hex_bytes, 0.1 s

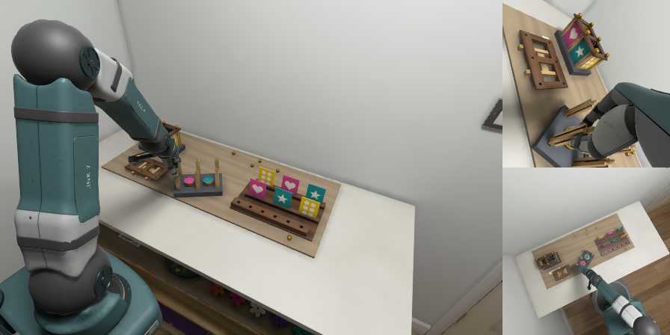R -233 608 739, 14 99 2, -8 -1 100, 3, tips 15 34 125, 16 57 126, 7 45 63. Base. Camera 724, 3 62 79, 100 -4 0

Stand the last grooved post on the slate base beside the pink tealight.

8067FA80E800800800FEC800800800800800800800800800800800800
